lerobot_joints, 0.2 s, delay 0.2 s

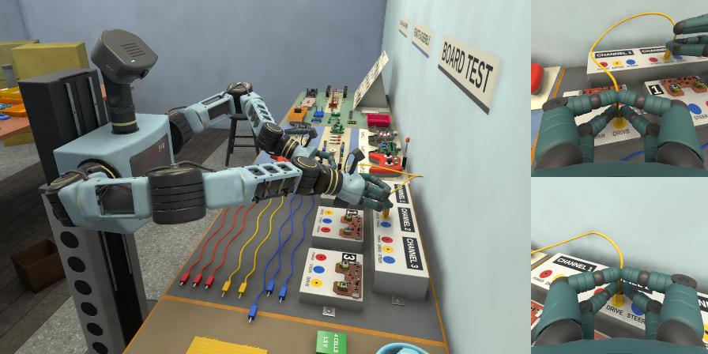R joints 107 18 -111 80 -148 38 -6, 717 10 118, 90 30 -30, 33 -94 4, 0, tips 19 -4 109, 19 8 109, -19 8 131, -19 -8 131. L joints 115 58 -115 125 -149 52 -6, 584 164 88, 90 -17 -41, -19 -98 -1, 0, tips 19 4 109, 19 -8 109, -19 -8 131, -19 8 131. Torso joints 483. Base. Camera 612 -814 539, -21 88 -43, 97 22 -1
{"right_j1.pos": 106.5, "right_j2.pos": 17.7, "right_j3.pos": -110.6, "right_j4.pos": 79.6, "right_j5.pos": -147.9, "right_j6.pos": 37.7, "right_j7.pos": -5.9, "right_grip.pos": 0, "right_thumb_x.pos": 18.6, "right_thumb_y.pos": -4.2, "right_thumb_z.pos": 109.3, "right_index_x.pos": 18.6, "right_index_y.pos": 8.2, "right_index_z.pos": 109.1, "right_middle_x.pos": -18.6, "right_middle_y.pos": 8.5, "right_middle_z.pos": 130.9, "right_ring_x.pos": -18.6, "right_ring_y.pos": -8.2, "right_ring_z.pos": 130.7, "left_j1.pos": 114.9, "left_j2.pos": 58.4, "left_j3.pos": -115.4, "left_j4.pos": 125.5, "left_j5.pos": -149.4, "left_j6.pos": 51.9, "left_j7.pos": -6.0, "left_grip.pos": 0, "left_thumb_x.pos": 18.6, "left_thumb_y.pos": 4.2, "left_thumb_z.pos": 109.2, "left_index_x.pos": 18.6, "left_index_y.pos": -8.0, "left_index_z.pos": 109.2, "left_middle_x.pos": -18.6, "left_middle_y.pos": -8.0, "left_middle_z.pos": 130.7, "left_ring_x.pos": -18.6, "left_ring_y.pos": 8.3, "left_ring_z.pos": 131.2, "t1.pos": 482.7, "forward.pos": 0.0, "left.pos": 0.0, "turn_left.pos": 0.0}

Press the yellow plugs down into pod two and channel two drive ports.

{"right_j1.pos": 104.1, "right_j2.pos": 16.8, "right_j3.pos": -110.7, "right_j4.pos": 77.9, "right_j5.pos": -150.4, "right_j6.pos": 37.0, "right_j7.pos": -4.5, "right_grip.pos": 0, "right_thumb_x.pos": 18.6, "right_thumb_y.pos": -3.1, "right_thumb_z.pos": 107.6, "right_index_x.pos": 18.6, "right_index_y.pos": 5.2, "right_index_z.pos": 107.3, "right_middle_x.pos": -18.6, "right_middle_y.pos": -6.5, "right_middle_z.pos": 123.9, "right_ring_x.pos": -18.6, "right_ring_y.pos": 6.5, "right_ring_z.pos": 123.7, "left_j1.pos": 113.5, "left_j2.pos": 57.2, "left_j3.pos": -117.2, "left_j4.pos": 124.2, "left_j5.pos": -152.7, "left_j6.pos": 50.9, "left_j7.pos": -3.3, "left_grip.pos": 0, "left_thumb_x.pos": 18.6, "left_thumb_y.pos": 3.2, "left_thumb_z.pos": 107.9, "left_index_x.pos": 18.6, "left_index_y.pos": -5.5, "left_index_z.pos": 107.7, "left_middle_x.pos": -18.6, "left_middle_y.pos": 6.6, "left_middle_z.pos": 123.8, "left_ring_x.pos": -18.6, "left_ring_y.pos": -6.3, "left_ring_z.pos": 124.2, "t1.pos": 481.4, "forward.pos": 0.0, "left.pos": 0.1, "turn_left.pos": 0.0}
